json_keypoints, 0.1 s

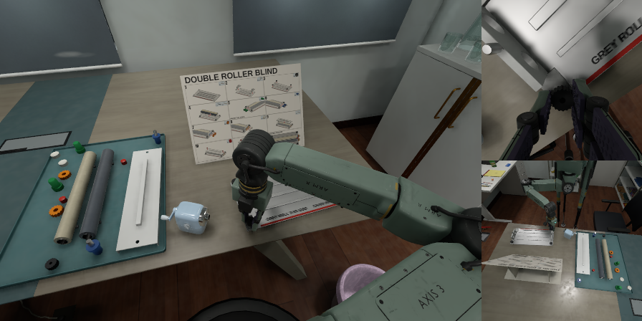R 572 -14 791, 0 0 -100, -39 -92 0, 22. Base. Head 2 45. Camera 238 3 1344, 71 2 -70, 3 -100 0
{"arm": {"points": [572.3, -14.0, 911.5, 580.7, 5.2, 791.5, 564.1, -33.4, 791.5]}, "base": [0.0, 0.0, 0.000], "head": [0.031, 0.780]}

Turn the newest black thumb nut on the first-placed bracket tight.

{"arm": {"points": [572.7, -15.0, 911.6, 581.3, 12.0, 791.6, 564.2, -42.4, 791.6]}, "base": [0.1, 0.0, 0.000], "head": [0.033, 0.781]}
